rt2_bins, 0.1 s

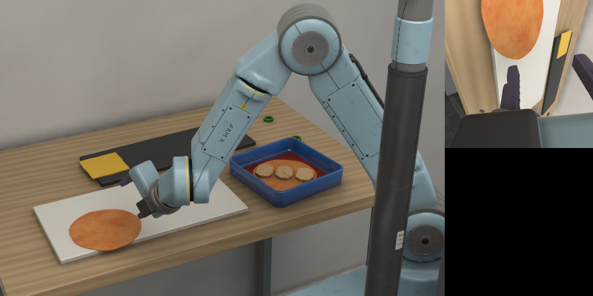R 402 403 89, 71 23 -67, 64 21 74, 61. Camera -763 842 888, 78 -41 -47, -47 -88 -1

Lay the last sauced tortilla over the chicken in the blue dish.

0 128 129 126 129 127 128 38
